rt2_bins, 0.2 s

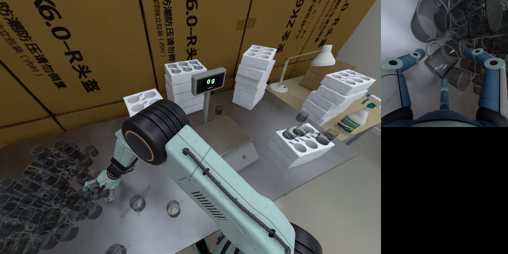R 419 477 831, 6 66 -75, 90 28 33, 85, tips 0 -51 147, 44 25 147, -43 25 147. Base. Head -22 47. Camera 48 180 1505, 63 -26 -73, -38 -93 0

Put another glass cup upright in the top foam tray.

0 128 129 127 128 128 128 102 128 128 128 128 128 128 128 128 128 128 128 128 128 128
